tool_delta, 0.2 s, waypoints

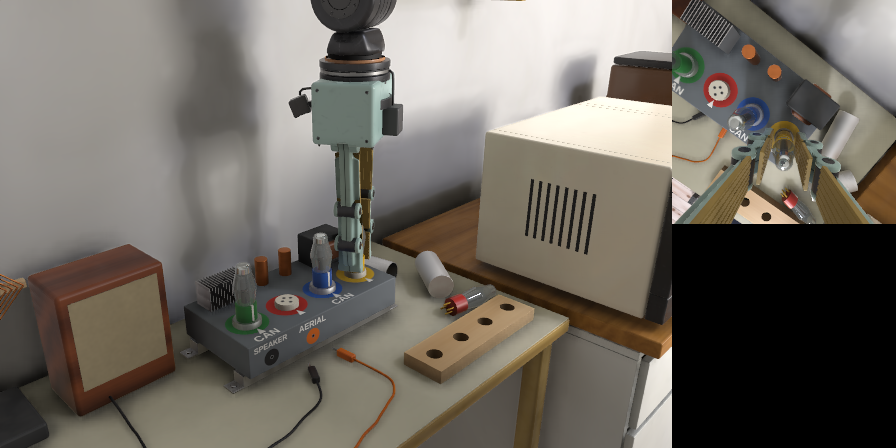R 22 369 812, 0 100 0, 29 0 96, 34. Base. Camera 469, 0 38 93, 100 1 0

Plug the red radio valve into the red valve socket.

R500500473500500500500 B500500500
